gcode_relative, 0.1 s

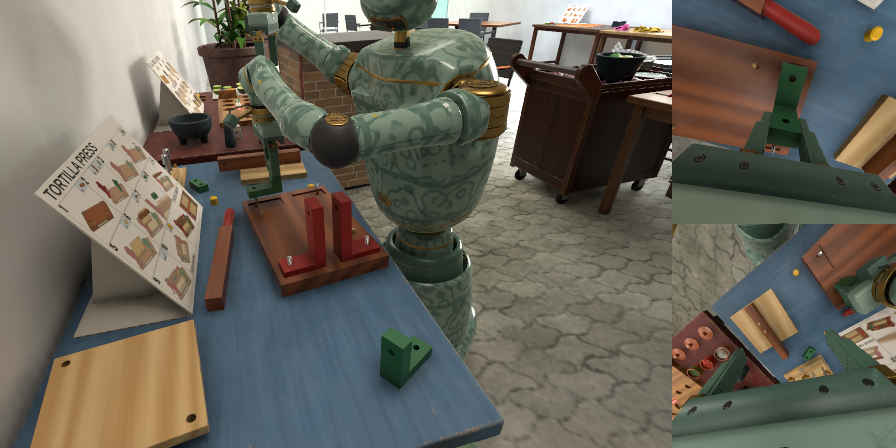R 373 -243 332, 0 0 -100, 57 82 0, 110. L 453 -64 124, -2 1 -100, -10 -99 -1, 35. Base. Camera 731 789 483, -40 -76 -51, -88 48 -3

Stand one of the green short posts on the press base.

T2 G91 G1 X0.2 Y-0.2 Z-2.3 A0.3 B0.2 C0.0 S25.5
